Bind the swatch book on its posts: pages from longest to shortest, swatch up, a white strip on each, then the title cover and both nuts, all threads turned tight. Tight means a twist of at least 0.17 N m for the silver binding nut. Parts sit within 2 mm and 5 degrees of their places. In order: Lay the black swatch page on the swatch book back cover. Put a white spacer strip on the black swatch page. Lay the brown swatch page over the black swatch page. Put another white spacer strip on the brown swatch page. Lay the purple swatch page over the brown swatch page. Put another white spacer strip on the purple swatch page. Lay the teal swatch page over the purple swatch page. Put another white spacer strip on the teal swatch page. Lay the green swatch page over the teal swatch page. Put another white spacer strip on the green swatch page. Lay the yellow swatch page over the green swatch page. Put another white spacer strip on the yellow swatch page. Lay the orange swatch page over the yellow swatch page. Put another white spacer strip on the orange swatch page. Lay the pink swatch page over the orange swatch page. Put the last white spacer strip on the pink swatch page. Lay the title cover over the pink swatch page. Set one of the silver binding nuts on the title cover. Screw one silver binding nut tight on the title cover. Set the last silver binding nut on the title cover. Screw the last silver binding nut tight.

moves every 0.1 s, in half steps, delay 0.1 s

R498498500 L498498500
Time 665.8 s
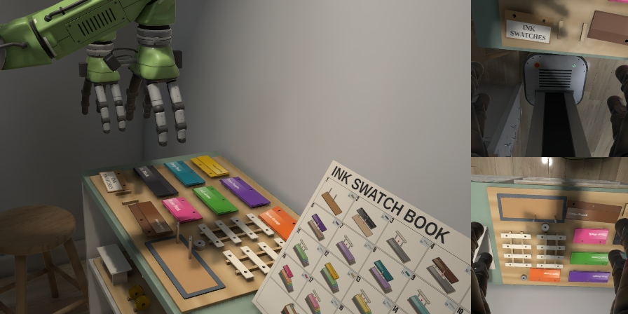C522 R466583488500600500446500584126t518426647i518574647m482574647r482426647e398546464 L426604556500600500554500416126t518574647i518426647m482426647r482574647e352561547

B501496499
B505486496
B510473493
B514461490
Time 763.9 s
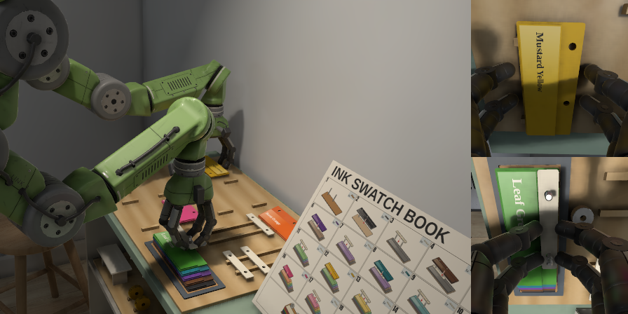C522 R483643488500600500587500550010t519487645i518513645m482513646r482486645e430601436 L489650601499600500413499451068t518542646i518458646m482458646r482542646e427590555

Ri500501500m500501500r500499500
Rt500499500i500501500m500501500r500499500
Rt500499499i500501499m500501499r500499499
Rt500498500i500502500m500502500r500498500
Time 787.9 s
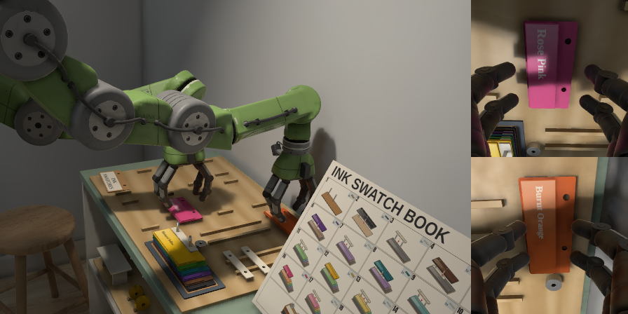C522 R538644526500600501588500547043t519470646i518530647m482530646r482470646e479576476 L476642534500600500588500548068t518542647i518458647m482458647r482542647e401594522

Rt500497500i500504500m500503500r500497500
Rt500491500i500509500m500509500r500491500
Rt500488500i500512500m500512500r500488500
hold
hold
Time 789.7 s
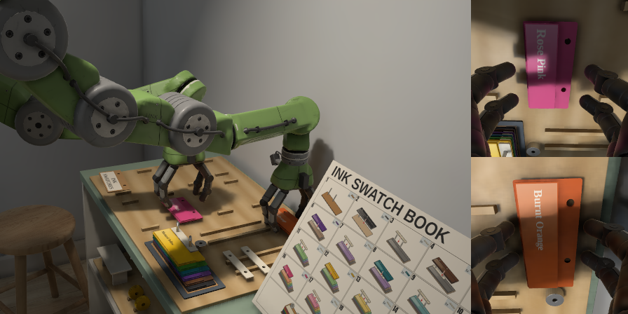C522 R538650526500600500588500547068t519458646i518542646m482542646r482458646e479577476 L476642534500600500588500548068t518542647i518458647m482458647r482542647e401594522

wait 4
Rt500505500i500495500m500495500r500505500
Rt500511500i500489500m500489500r500511500
Rt500512500i500488500m500488500r500512500
Rt500512500i500488500m500488500r500512500
Rt500501500i500496500m500497500r500503500
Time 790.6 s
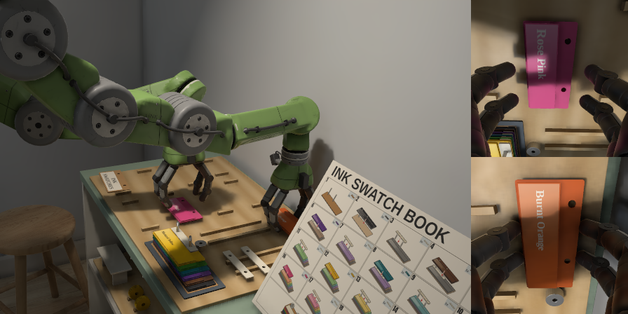C522 R538650526500600500588500547054t519466647i518536647m482535647r482464647e479577476 L476642534500600500588500548068t518542647i518458647m482458647r482542647e401594522

Rt500507498i500488498m500489498r500511498
Rt500512496i500480495m500481495r500518495
Rt500515497i500478495m500478495r500521495
R498494498t500514497m500479495
R496484498i500479495
R488472492
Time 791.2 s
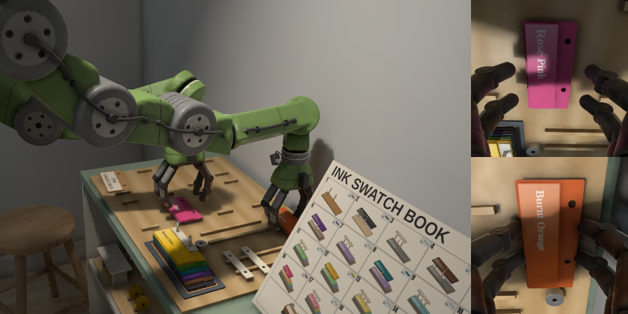C522 R538650526500600500588500547052t519467646i518535647m482534646r482466646e479577476 L476642534500600500588500548068t518542647i518458647m482458647r482542647e401594522

R469464481
R445468466
R422480451
R406488440
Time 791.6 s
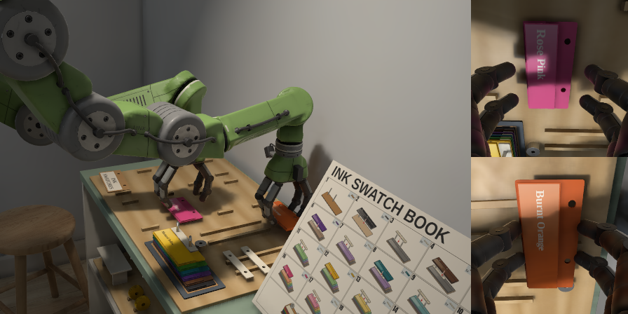C522 R531644521501600501588499547052t519467646i518535647m482534646r482466646e469586469 L476642534500600500588500548068t518542647i518458647m482458647r482542647e401594522

R402482438
R402472438
R406464440
R406464440496498502500
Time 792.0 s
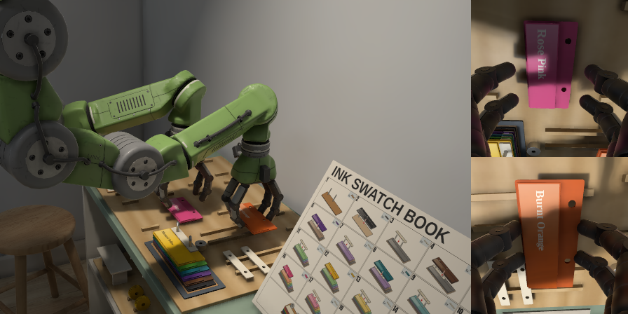C522 R511639509501600501588498547052t519467646i518535647m482534646r482466646e452593456 L476642534500600500588500548068t518542647i518458647m482458647r482542647e401594522

R404472440
R402484440
R404494438
R412500445
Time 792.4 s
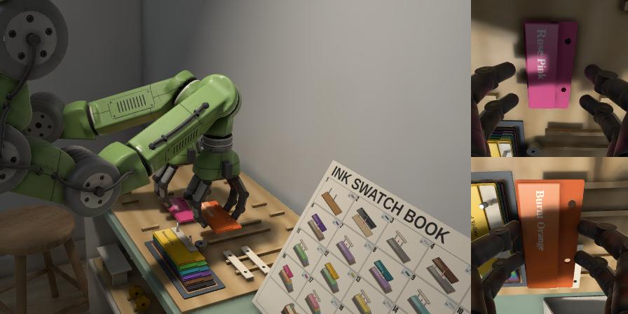C522 R491634496502600501588498548052t519467646i518535647m482534646r482466646e436595442 L476642534500600500588500548068t518542647i518458647m482458647r482542647e401594522

R428506453e444488444 Le500502500
R447512468
R471516483
R488514494500498502500
